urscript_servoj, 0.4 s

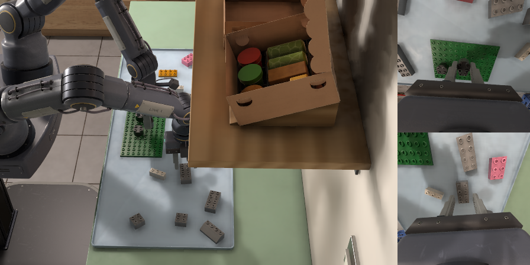R joints 4 58 13 77 -39 54 -68, 572 -165 58, 0 0 -100, 99 10 0, 43. L joints -30 55 -6 97 -22 38 44, 450 3 64, 2 -1 -100, 0 -100 1, 30. Torso joints 532. Base. Camera 646 -1363 1449, -2 69 -72, 100 2 -1
servoj([0.0780, 1.0087, 0.2238, 1.3364, -0.6831, 0.9434, -1.1807]) # right
rq_move(155) # right
servoj([-0.5149, 0.9620, -0.1058, 1.6921, -0.3797, 0.6616, 0.7708]) # left
rq_move(185) # left
set_torso([0.532])
set_base([0.000, 0.000, 0.0000])

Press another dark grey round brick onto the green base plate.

servoj([0.0762, 1.0090, 0.2238, 1.3359, -0.6829, 0.9438, -1.1786]) # right
servoj([-0.5163, 0.9656, -0.1049, 1.6960, -0.3778, 0.6551, 0.7740]) # left
rq_move(255) # left
set_base([0.000, 0.000, 0.0001])
